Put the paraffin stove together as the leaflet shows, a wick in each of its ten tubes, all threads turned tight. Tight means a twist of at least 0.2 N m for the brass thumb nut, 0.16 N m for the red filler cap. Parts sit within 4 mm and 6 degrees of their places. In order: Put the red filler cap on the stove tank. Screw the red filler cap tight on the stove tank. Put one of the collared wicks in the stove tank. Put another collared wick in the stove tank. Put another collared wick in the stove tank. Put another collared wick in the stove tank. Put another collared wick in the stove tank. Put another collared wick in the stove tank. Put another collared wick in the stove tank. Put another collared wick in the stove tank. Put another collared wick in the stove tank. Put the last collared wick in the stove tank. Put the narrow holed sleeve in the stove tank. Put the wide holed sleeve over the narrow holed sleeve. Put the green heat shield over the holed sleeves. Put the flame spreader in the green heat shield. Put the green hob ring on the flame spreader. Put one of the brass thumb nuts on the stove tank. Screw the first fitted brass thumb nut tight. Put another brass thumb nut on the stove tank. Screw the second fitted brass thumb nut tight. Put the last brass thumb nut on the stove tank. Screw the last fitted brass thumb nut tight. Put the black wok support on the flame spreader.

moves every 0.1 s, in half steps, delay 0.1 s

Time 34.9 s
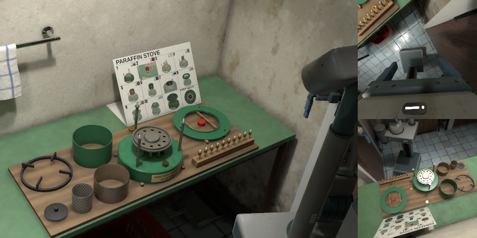C536 R657732596500600500599500517110e640643516

hold
B501500503
B503500513
B505500527
R498500500 B508500541
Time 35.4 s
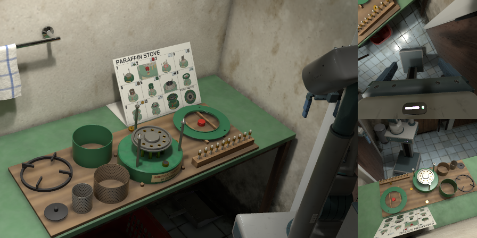C536 R655732597499600500598501518110e639643516

B510501552
R498500500 B513501562
B514501569
R498500500 B515501574
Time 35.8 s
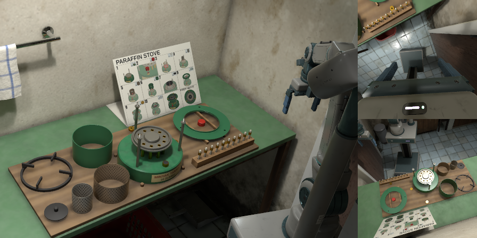C536 R635732602499600500594501534110e633643519

R498500500 B516501579
B517501581
B517501580
B516501577
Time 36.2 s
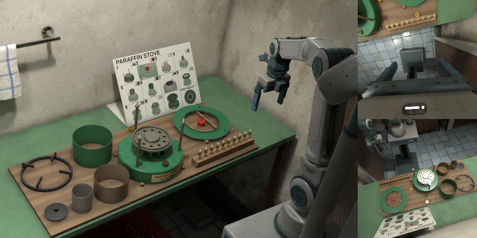C536 R605732604500600500584500554110e622643523

B514501571
B512501564
B511501554
B509501542
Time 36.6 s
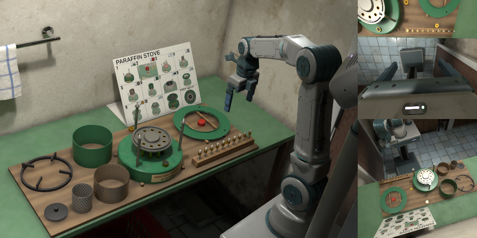C536 R579732600500600500572500570110e612643524

R502500502 B506501529
B503500516
R504500501 B505500503
B514500487
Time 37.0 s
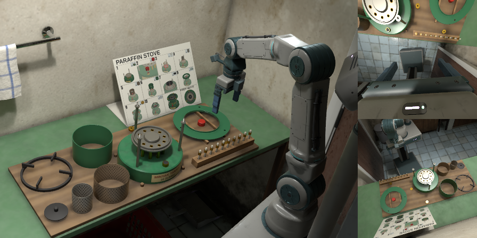C536 R570732597500600500566500575110e607643523

B530500472
R499502504 B544499457
B554498449
B556497446
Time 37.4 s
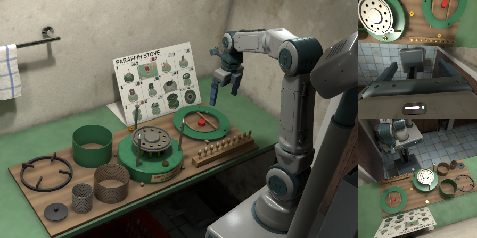C536 R569732611500600500572500569110e601643532

B552498452
B541498462
B526499476
hold
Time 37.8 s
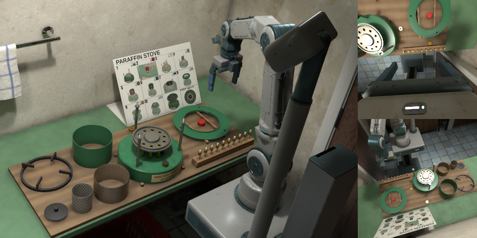C536 R570733633500600499581501559110e591643551

R501498496
R499498496
hold
hold
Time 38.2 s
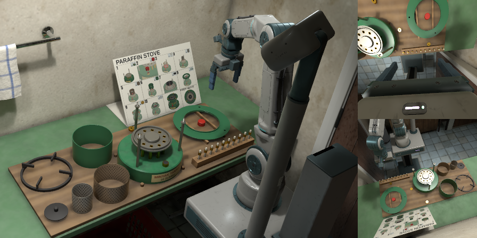C536 R570732633500600500581500559110e590643554

hold
R498498516500488500500
R493504537498476502500
R489528558499462504500
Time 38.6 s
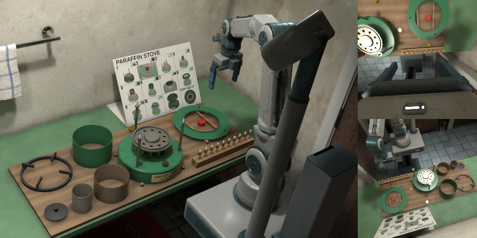C536 R570732635500600500577501563110e590643555

R488554569499452504460
R489572572499448504460
R488578571499448504460
R488580567501448506476
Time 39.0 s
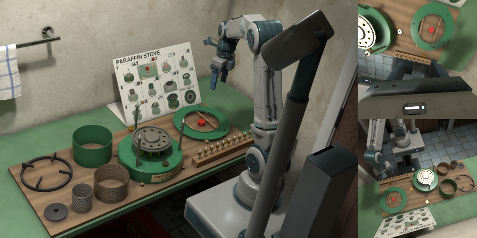C536 R567744649497600497552504585070e584649569

R489582562501448506500
R491586558501446506500
R490588556501446506500
R490590554503448508500
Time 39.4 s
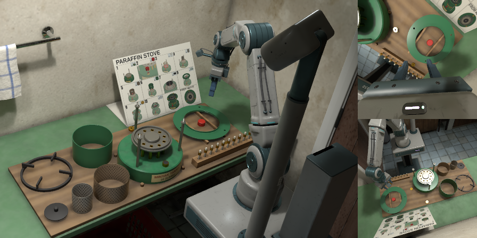C536 R565761662494600495516506599050e582659587

R491592550503448508500
R491594546503448508500
R492596540503446508500
R493598533505446507500
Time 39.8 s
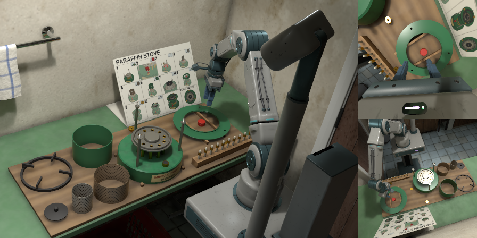C536 R563781673491599493478504597050e584673602

R496596527505450507500
R496584515503462506500
R497566507503474504500
R498540502502486502500
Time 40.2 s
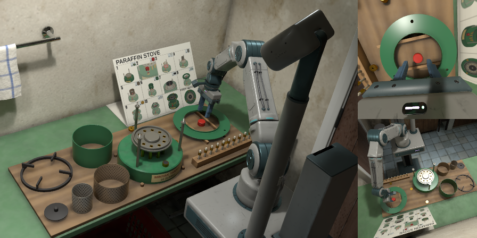C536 R562799677489599492448501586050e587687613

R500522500
hold
R500504498
R500500500
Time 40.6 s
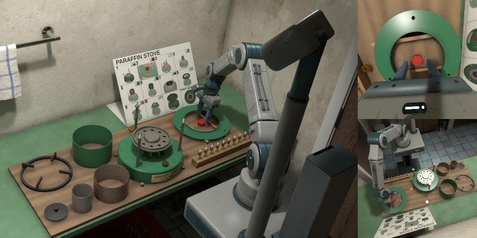C536 R562804677488599492445500583050e587690616

hold
hold
R502508500
R504518499
R504524499
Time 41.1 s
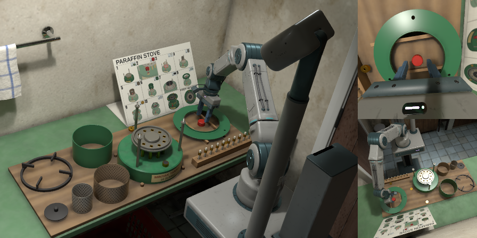C536 R563805677488599493445500583050e587691616

R502524500
R502520500
R500514500
R500508500
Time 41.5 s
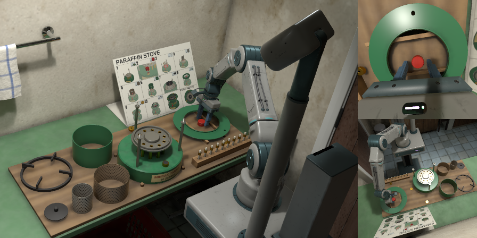C536 R563809677488599492445500583050e588694617

hold
hold
R500500500500500500479
hold
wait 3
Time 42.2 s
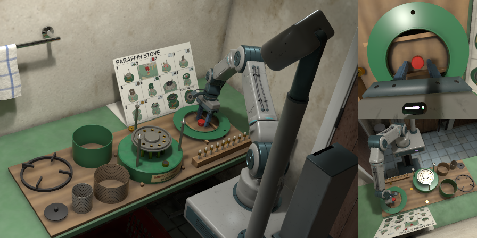C536 R563810677488599493445500583050e587694618

hold
R500496500
R498472498500504500500e492480489
R493444493500508500495
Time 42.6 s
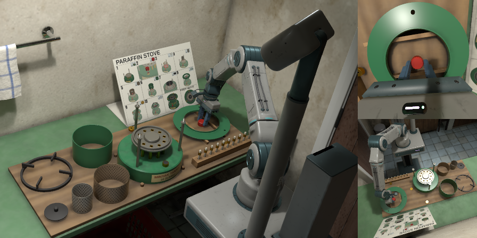C536 R563810677488599492445500583033e587694618

R476422477500514500500
R460416460500520500500
R445422444500522498500
R437434431500522498500
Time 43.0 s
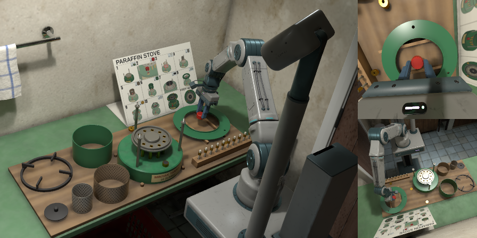C536 R559796673488599494453499588033e585683610

R434446423500524500500
R433454419500524500500
R436458412500522500500
R438462410498522500500
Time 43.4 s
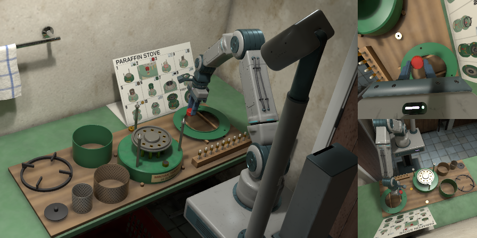C536 R545784658488599497469499595033e578669597

R443468405498524500500
R449472402500524500500
R454476398500522500500
R462478394500522500500
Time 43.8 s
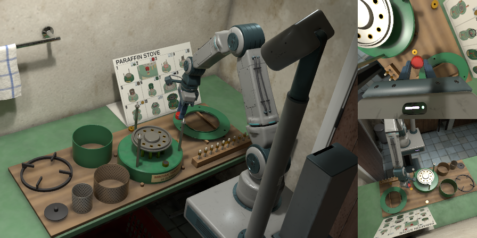C536 R533777638487599499486499599033e573659582

R470482391498522500500
R473484389498524500500
R479488388500524502500
R485494387500522502500
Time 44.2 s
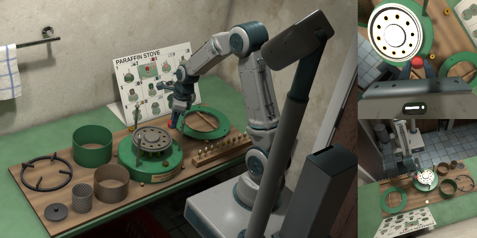C536 R526773615487599501502500600033e572651567

R491500386498522502500
R494506392498522500500
R497518411498518500500
R499528439500514500500
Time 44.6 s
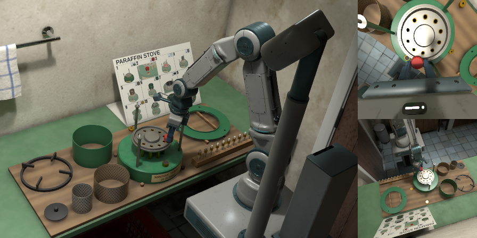C536 R524773592487599503519499598033e574646554

R501526469
R500518490
R500508500
R500504502
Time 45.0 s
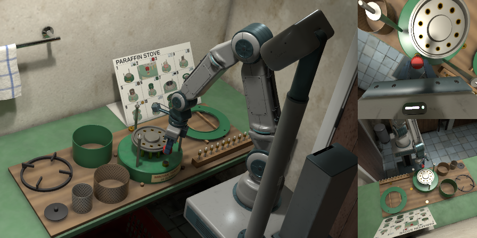C536 R524778583487599504525499597033e571647552

hold
hold
hold
R498512502498502500500
R498526502
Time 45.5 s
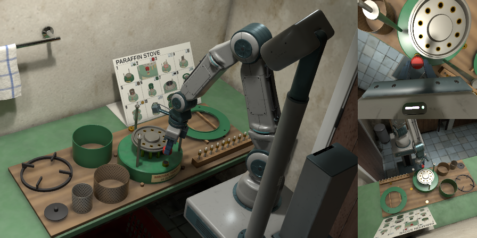C536 R524778584487599504525499597033e571647552

R498542500
R500546500
R502542500
R500530500
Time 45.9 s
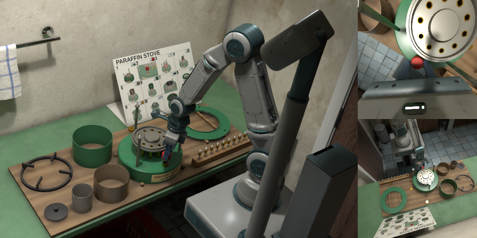C536 R524786584487599503526500597033e565650557

R500522500
R500516500
R502514500
R500512500
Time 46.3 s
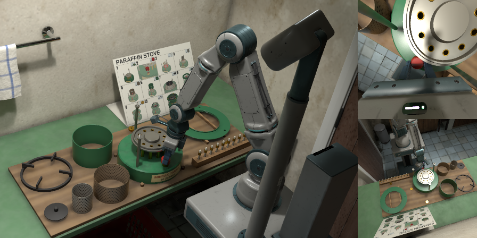C536 R524791584487599503526500597033e562653561

R500508500
hold
hold
R498504500500548500500
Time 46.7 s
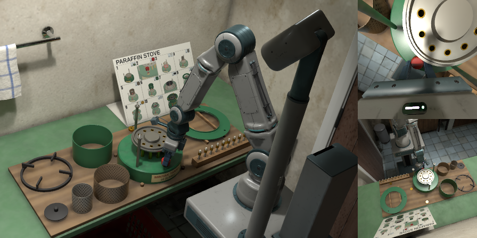C536 R524792584487599503526500597033e561654562

R500504500500598500500
R500504500500622500500e443510416
R500504500500624500500
R500504500500624500500
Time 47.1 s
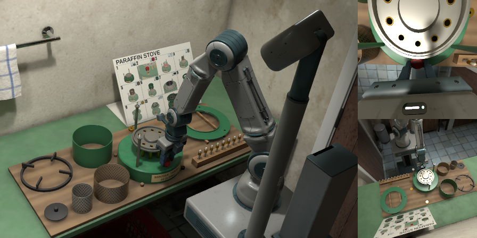C536 R524792583492599510579500561033e554654551

R498504500500616502500
R498504500502576502500
R500504500502530500510
R500504500500506500505
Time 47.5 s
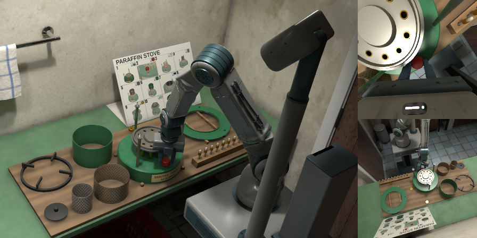C536 R523793583500599514600500499036e544659535

R500502502498494500500
R500498500498452500500
R502496498500406500500
R504496499500382502500
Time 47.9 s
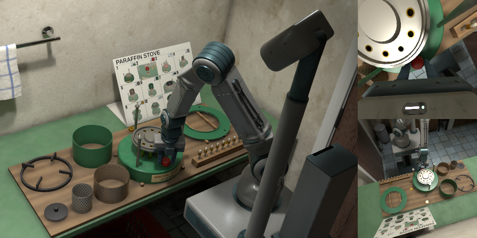C536 R523793583497599513598500521038e545658538

R502498500500378502500
R502500502500378500500
R500500502500386500500
R500498502500426500500
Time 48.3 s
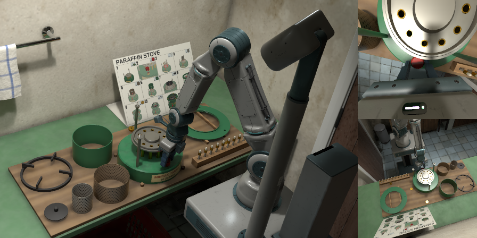C536 R524793583488599507547500588038e557654555

R500498502500470500491
hold
hold
hold
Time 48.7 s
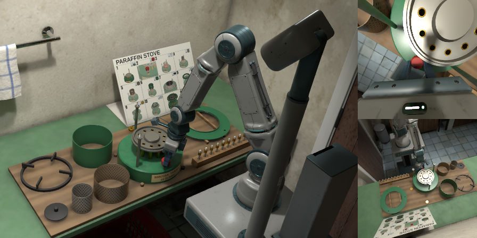C536 R524792584486599504525500597033e561654561

R500500498500510500500
R500500498500550500500
R498500498498594500500
R497500496500618500500
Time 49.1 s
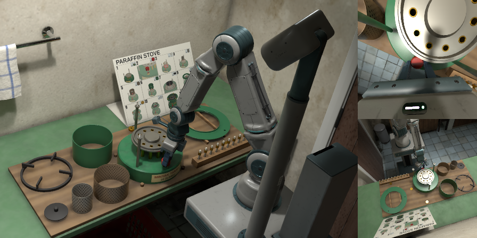C536 R524792583488599507547500588033e559654559

R497500496500624500500
R496500499500624502500
R496500499500616502500
R496500499500574502500
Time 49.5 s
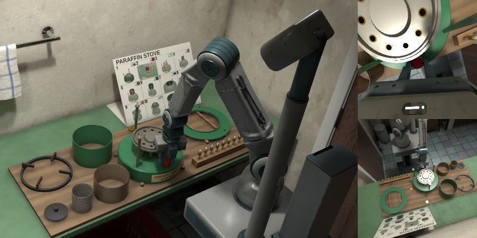C536 R523793583498599513598500521033e548656541

R498500500500530502510
R498500500500506502506
hold
hold
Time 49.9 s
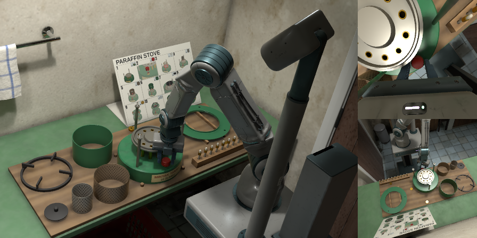C536 R523793583500599514600500498039e543659535

R502500500500492500500
R502500500498450500500
R504500499498406500500
R505500503500382500500
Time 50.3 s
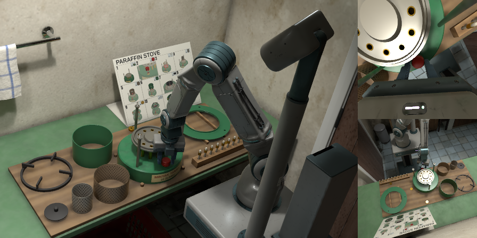C536 R523793583497599513598500521039e545658538

R503500504500378500500
R502500502500378500500
R502498502500386500500
R500498502500426500500
